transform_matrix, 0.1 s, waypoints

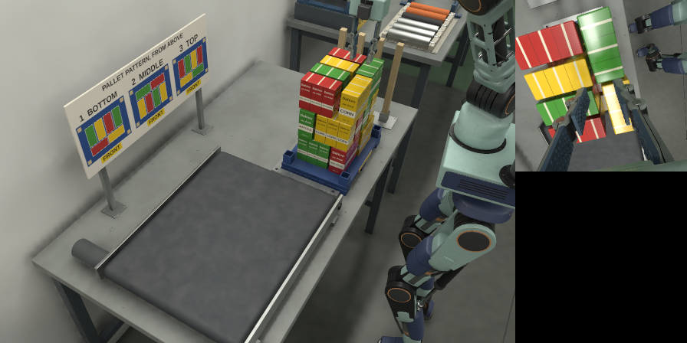R 402 -87 349, -1 0 -100, -99 12 1, 40. Base. Camera 174 1191 1065, 29 -66 -69, -91 -41 0
matrix: -0.124 -0.992 -0.007 0.402 -0.992 0.124 -0.001 -0.087 0.002 0.007 -1.000 0.349; gripper: 0.040
base: 0.000 0.000 0.000

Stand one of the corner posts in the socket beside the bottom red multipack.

matrix: -0.116 -0.993 0.004 0.405 -0.993 0.116 0.001 -0.145 -0.002 -0.004 -1.000 0.345
